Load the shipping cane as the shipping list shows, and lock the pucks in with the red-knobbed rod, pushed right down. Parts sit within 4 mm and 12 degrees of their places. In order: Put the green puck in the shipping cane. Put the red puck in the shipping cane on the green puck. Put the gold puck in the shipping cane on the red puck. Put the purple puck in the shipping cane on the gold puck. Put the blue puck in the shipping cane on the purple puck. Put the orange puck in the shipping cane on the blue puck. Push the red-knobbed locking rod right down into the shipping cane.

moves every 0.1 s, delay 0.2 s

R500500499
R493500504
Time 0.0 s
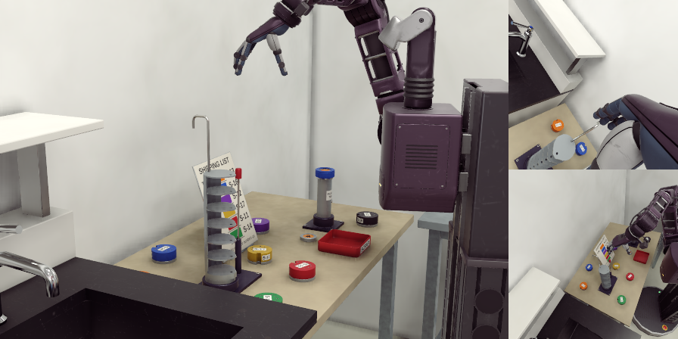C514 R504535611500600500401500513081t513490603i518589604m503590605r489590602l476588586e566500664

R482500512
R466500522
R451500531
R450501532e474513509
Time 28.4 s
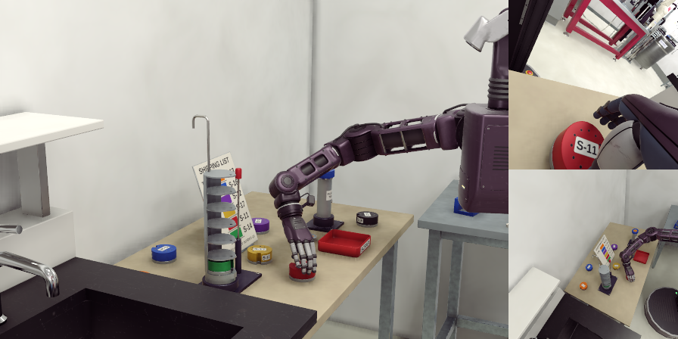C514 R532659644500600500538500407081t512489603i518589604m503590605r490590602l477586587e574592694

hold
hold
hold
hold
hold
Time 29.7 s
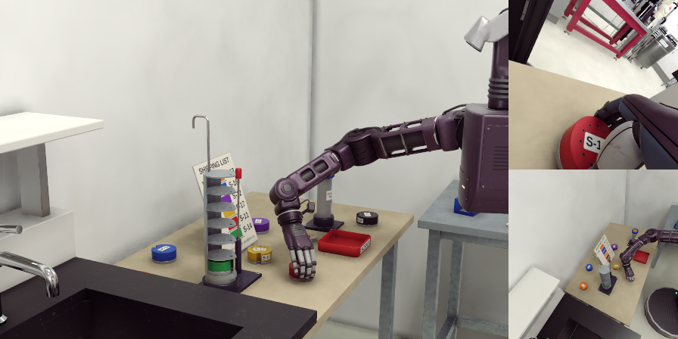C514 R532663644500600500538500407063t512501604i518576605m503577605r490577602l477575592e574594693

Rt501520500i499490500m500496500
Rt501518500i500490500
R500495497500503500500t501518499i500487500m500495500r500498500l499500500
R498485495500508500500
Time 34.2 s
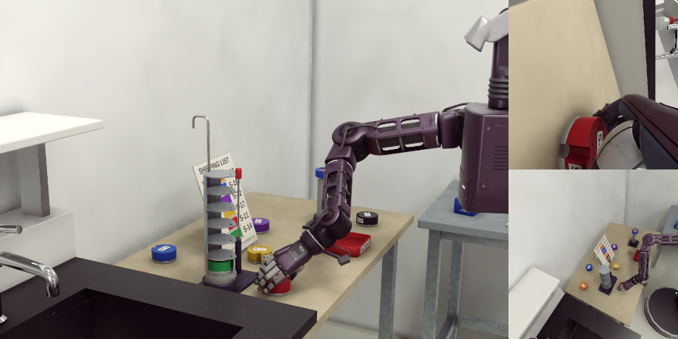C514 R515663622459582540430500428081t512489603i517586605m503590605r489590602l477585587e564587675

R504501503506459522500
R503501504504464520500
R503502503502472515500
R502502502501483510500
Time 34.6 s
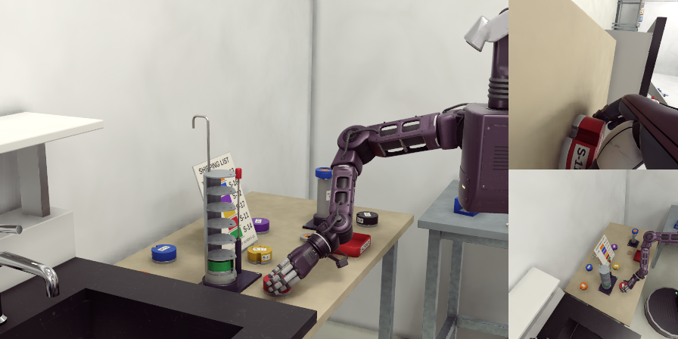C514 R516663622420559513484499401081t512489603i517586605m503590605r489590602l477585587e570592687

R501501500500492505500
hold
R500499499
hold
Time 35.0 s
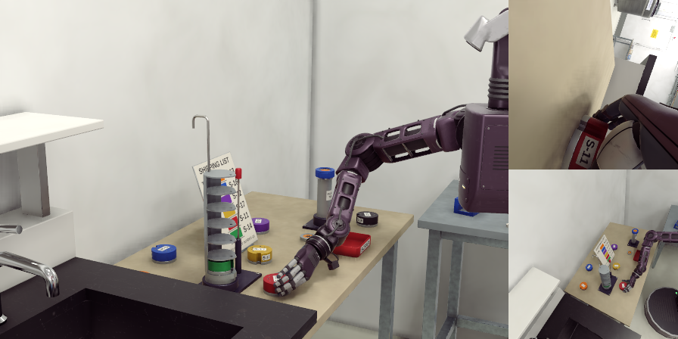C514 R516663623413549496505500400081t512489603i517586605m503590605r489590602l477585587e576599694

Rt500505501i500496500m500494500r500494500l500494503
Rt500512501i500490500m500488500r500488500l500489504
Rt500514501l500489504
Rt500513500m500488500r500489500l500497501
Rt500501501i500505500m500501500r500498500l500504499
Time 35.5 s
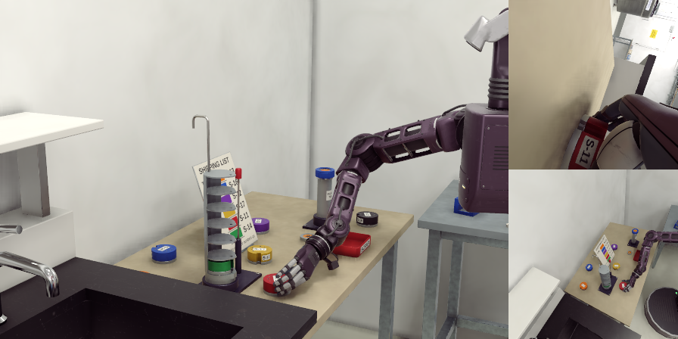C514 R516663623413549496505500400076t512494604i517581607m503584605r490584603l477580590e577599694

Rt500508501i500500501m500501500
Rt501517501i500495502m500499500
Rt501521500i500490502m500496500
Rt501520499i500490501m500493500r500499500l500499500
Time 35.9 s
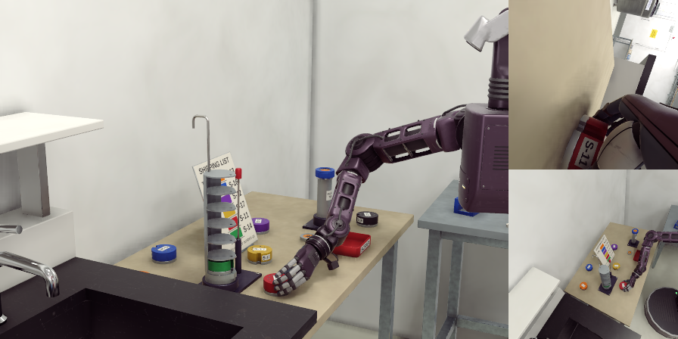C514 R516663623413549496505500400066t512501605i517581606m503579606r490576602l477578591e577599694

Ri500488500m500491499r500498500l500498501
Rt501517498
hold
Rt501518499
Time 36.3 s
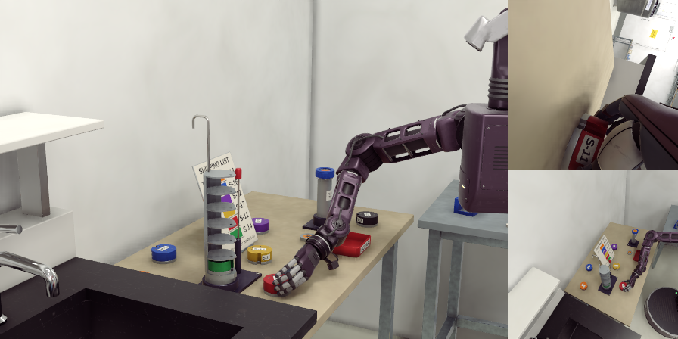C514 R516663623413549496505500400062t513506606i518580606m503580605r489577602l477578591e577599694

hold
Rt501519499m501493500r500507500l501506497
Rr500509499l500504498
Rr499510499l499503499
Rm500493500r499509498l497503499
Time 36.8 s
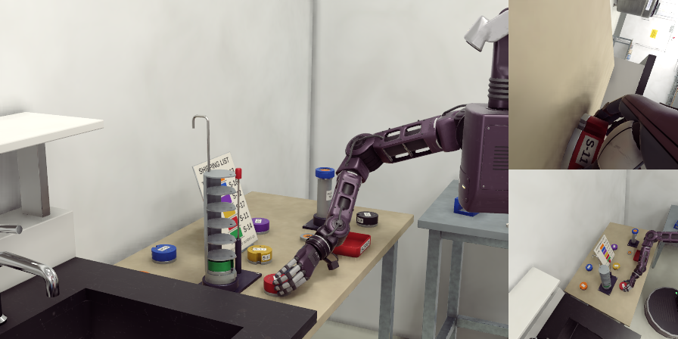C514 R516663623413549496505500400062t513505605i518579606m503579605r489579603l477579590e577599694

Rr499509498
Rr499509497l498503499
Rr499509497l499503499
Rr500508497l499503498
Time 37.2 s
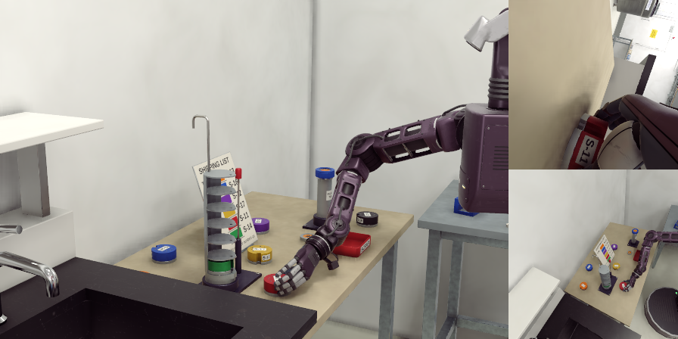C514 R516663623413549496505500400062t513505605i518579606m504579605r489589601l475581589e577599694

Rr500506498
hold
hold
R498489497500502500500r500506498l499505497e493487497
R495477493500506500500
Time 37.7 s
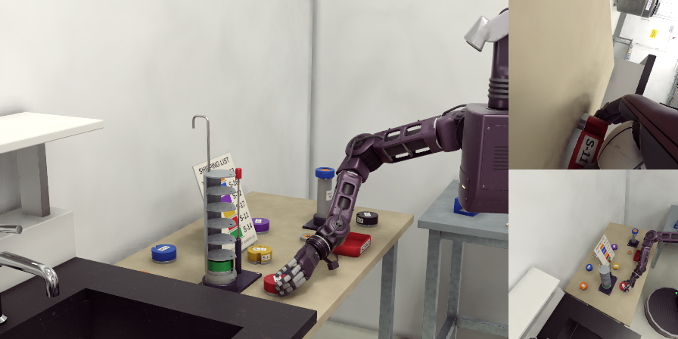C514 R516663623413549496505500400062t513505605i518579606m503579605r488601597l474583589e577599694

R487462484500516501500r500505498l499505497
R482456477500526500500t499518499l498505497
R475454475501532500500l498505497e470466451
R473459478501532500500l498505497e477478452
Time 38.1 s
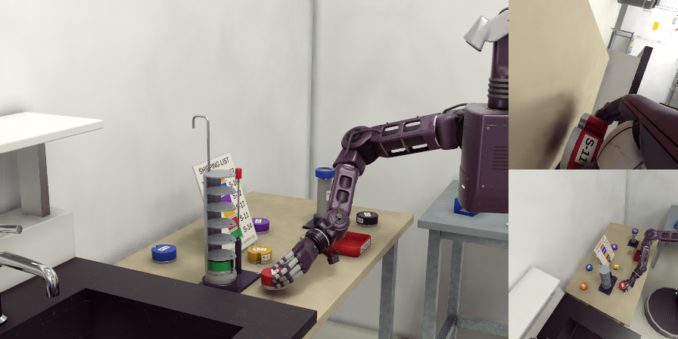C514 R514656621413548503496499400061t514506605i518580606m504579605r488606595l474585588e572592691

R474470487501523500500e487492467
R479483496500514500500
R487493501
hold
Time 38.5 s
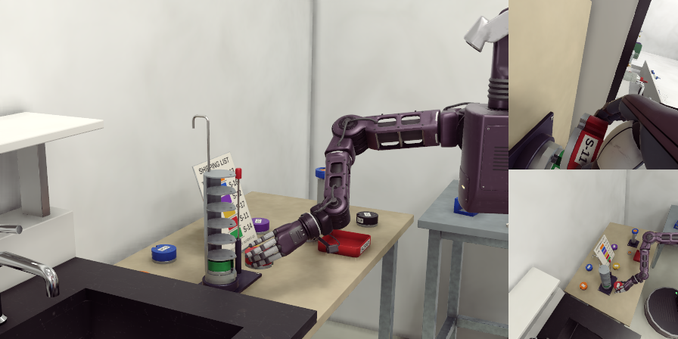C514 R504641614420548536459500409062t513505606i518580606m504579605r488607595l472588586e563583675

R500498499
hold
hold
R495499503500501500500
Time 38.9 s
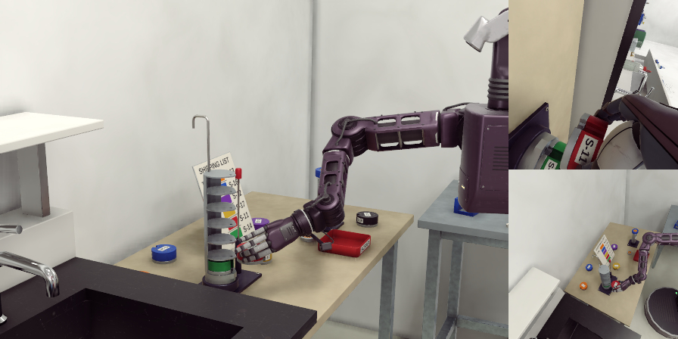C514 R501640615422549540455500411062t513505606i518580606m504579605r488607595l472589585e563583674

R489499507500503501500
R482499510
R480499510
R478499511
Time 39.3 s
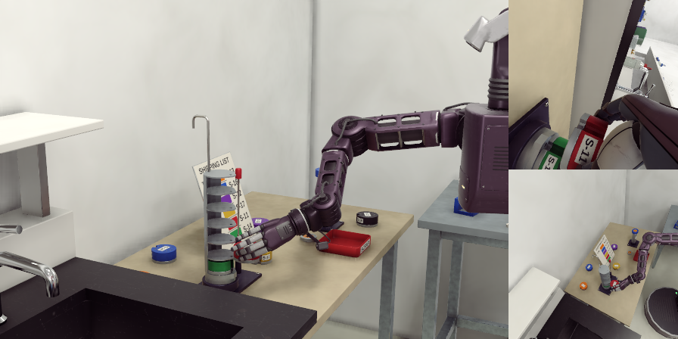C514 R498640617423548541453500412062t513505606i518580606m504579605r488607595l472589585e563583674

R479499511
R479499511
R481499509
R484499507e498498495
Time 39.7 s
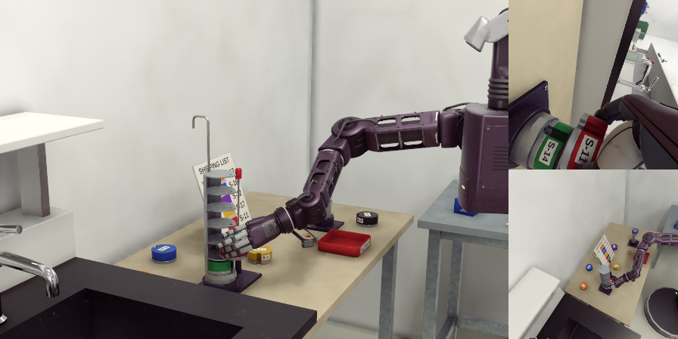C514 R490640621423548541453500412062t513505606i518580606m504579605r488607595l472589585e563584674

R488499505
R491499504
R493500504
Rl499505496
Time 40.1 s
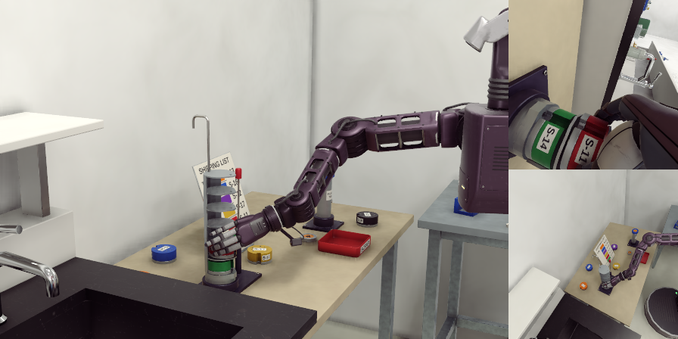C514 R483640624423548541453500412062t513505606i518580606m504579605r488607595l472589585e563584673

hold
Rl498505496
R499499502l497504496
Rl496504496
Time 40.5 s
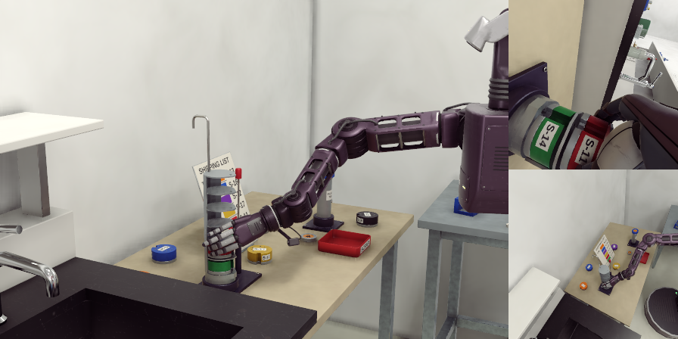C514 R482640625422548541453500412062t513505606i518579606m504579605r488607595l473593583e563584672

Rt498487498i500507499m500512499l495504496
Rt497481496i501516495m500517497
Rt496479495i501517495m500517497l497504496
Rt498482494i501514495m500514497l499504495
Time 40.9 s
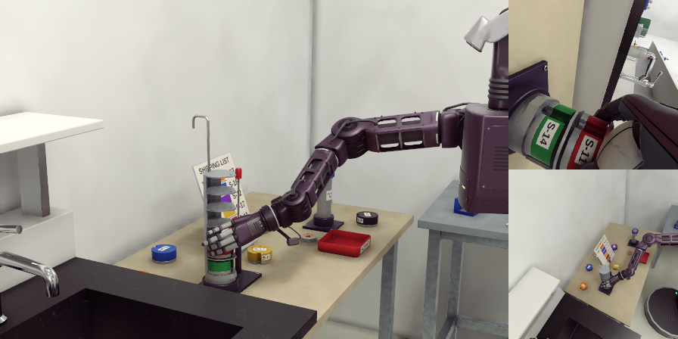C514 R482640625422548541453500412063t513504606i518580606m504580605r488607595l470596580e563584673

Rt499489495i501505498m500507500l501504495
Rt500495497i500502499l503505495
R501500499t500499499i500499500l503505495
Rt500503501l502504495
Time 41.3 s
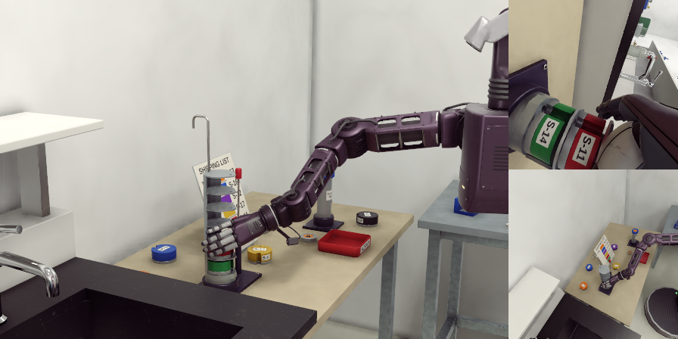C514 R482640625423548542453500412081t510480599i519598600m503601603r488607595l469600576e563584673

Rt500503502i500500501l498503495
Ri500501500l497500499
Rl497499501
Rt501500500
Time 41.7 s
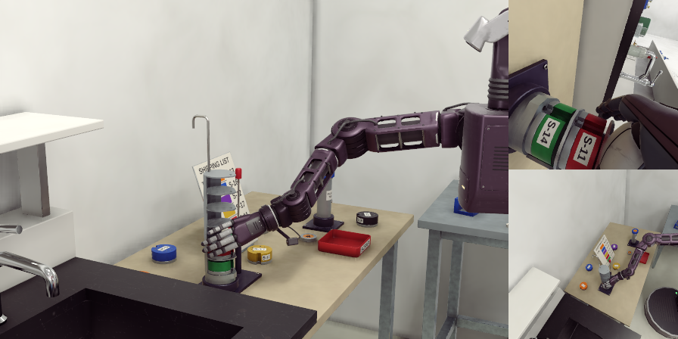C514 R482640625423548541453500412081t510482600i519598600m503601603r488607595l470605570e563584673

hold
R502500498i500501500
R511500494
R523499488500500499500
R537498485500501498500t500501500
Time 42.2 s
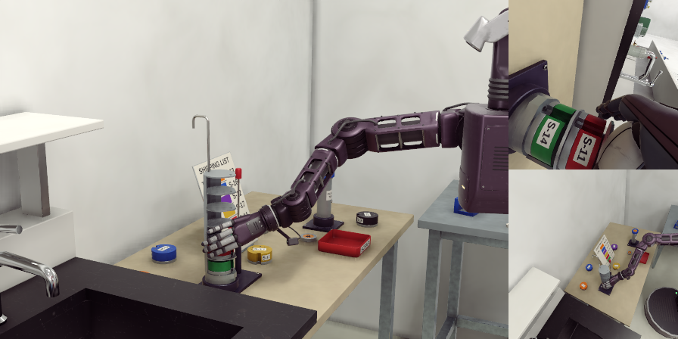C514 R482640625423548541453500412081t511482600i519598600m503601603r488607595l468604571e563584673

R547495486499503497500e501493507
R557491495496508493500e503488514
R563486507493513489500e505484520
R565484520489518485500e509485528
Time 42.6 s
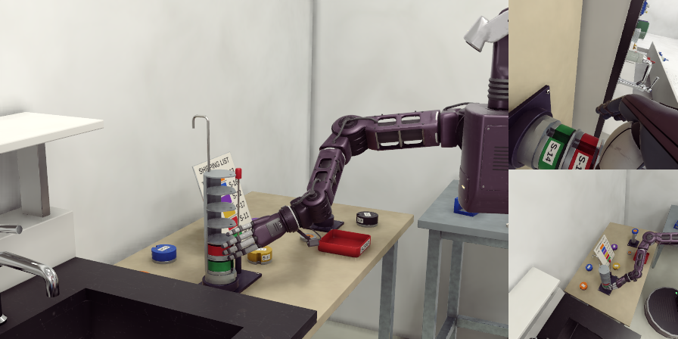C514 R496639620425550543451500413081t511483600i519597601m503601603r488607595l468604571e563583675

R560487531487521483500
R539495546484524482500
R515506559482524482500
R489515565482523484500e528502544
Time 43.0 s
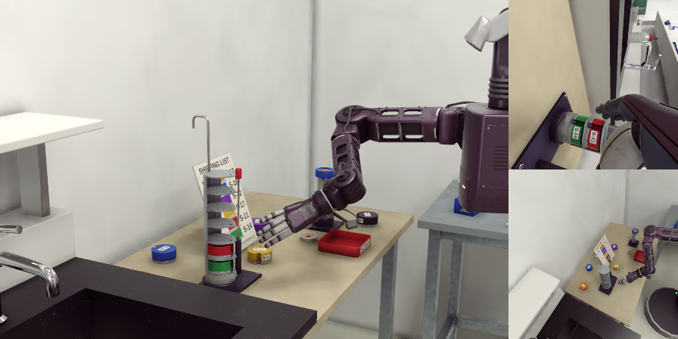C514 R519635629447569548432499426081t511483600i519597601m503601603r488607595l468604571e566578685

R473519564484520487500e525502535
R464520560486517490500e519503524
R465520555487515493500e514506516
R472516544489512495500e508505509
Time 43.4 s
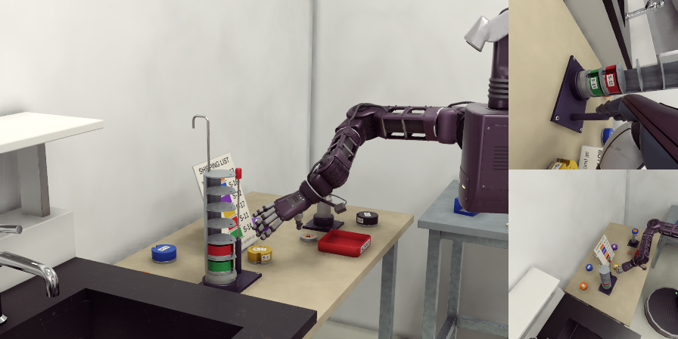C514 R516641652475588542414500449081t511483600i519597601m503601603r488607595l468604571e576578701

R481511532492509497500
R490505516496504499500
hold
hold
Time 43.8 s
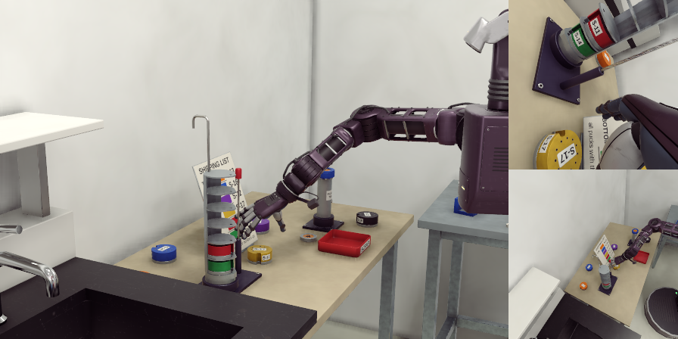C514 R507647667486594533408500461081t511483600i519597601m503601603r488607595l468604571e580580705

hold
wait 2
R500510501t503506503i499492504m500489502r502483507l508486513
R500520502
R499529504i499493503r501486506
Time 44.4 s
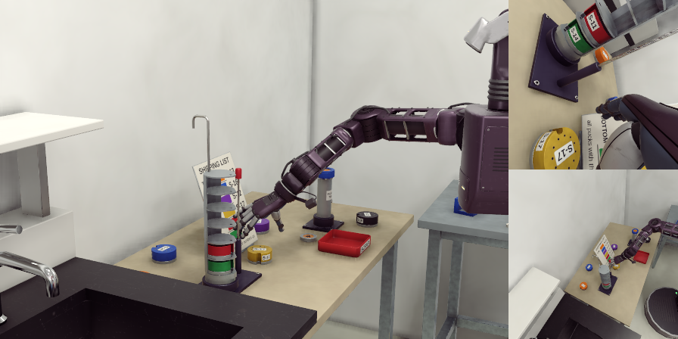C514 R506647669487594532408500462081t511483600i519597601m503601603r488607595l468604571e580581705

R499530504t500503501
R500528502500500500500
R501523500l501498501
R501513499
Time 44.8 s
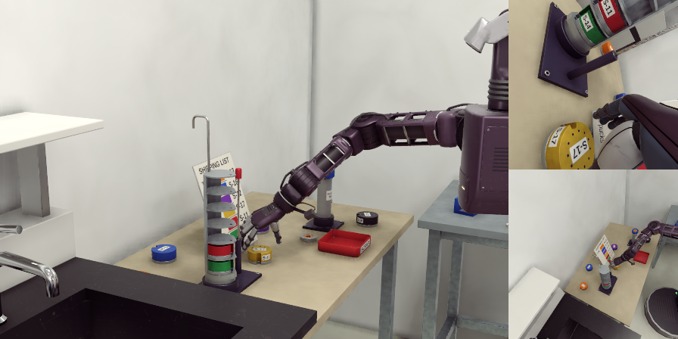C514 R506655670487594532408500462081t514488603i518589604m504590605r490591602l476590584e580586704

Rl500499501
hold
hold
hold
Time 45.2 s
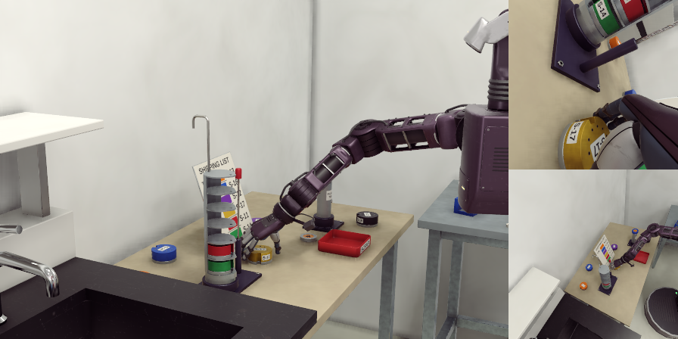C514 R505663670487594532408500462081t513490603i518589604m504590605r489590602l477588585e580590703

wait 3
Rt500509501i500495501m500494500r500494500l500495503
Rt500517501i500488501m500488500r500488500l501491505
Rt500516501i500487501m500488500r500489500
Rt500506500i500489500m500488500r500489500l501491504
Rt500502500i500501500m499500500r500495500
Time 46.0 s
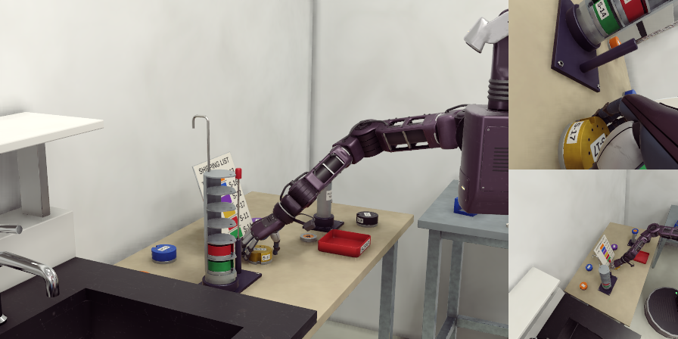C514 R505663670487594532408500462074t513498604i518583606m504585605r489584602l476584588e580590703

Rt500510500i499498500m500501500l500497501
Rt500519500i499496501m500501500
Rt500521499i499491501m500496500
R501498498i500490501m500494500r500497500
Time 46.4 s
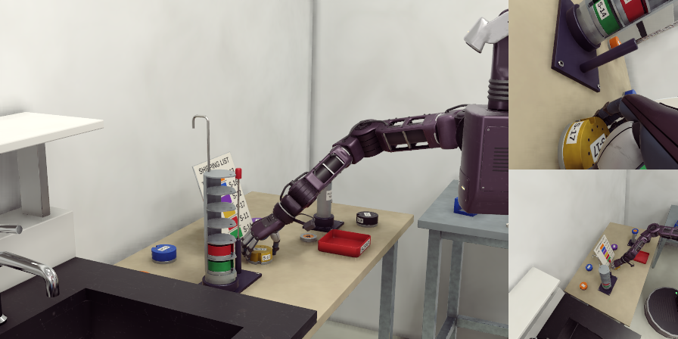C514 R506663670487594532408500462063t513504604i518579605m503580605r489575602l477575592e580590703

R505492494500496500500i500487501m500492500l499501500e501491503
R512485487500489500500
R524483474500477500500
R536486461500466500500i499489500
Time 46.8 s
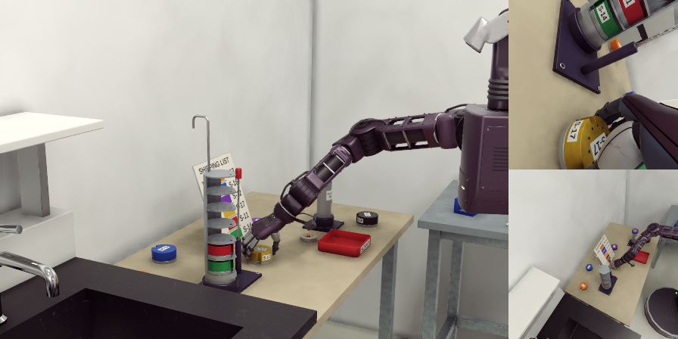C514 R506662669486594531409500459061t513506605i518579606m503580605r489576602l477574592e580590703

R544492452500459500500
R547496449500456500500e500483503
R548499448500455500500e493478496
R545500451500457500500e485474487
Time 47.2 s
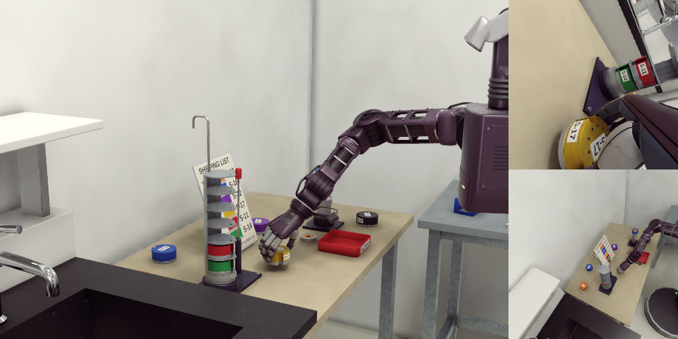C514 R517657657476594524429500429061t513505605i518579605m503579605r489575602l477575592e583584707

R541503455500461500500
R534507462500466499500
R525512473500476499500
R515514483500485500500
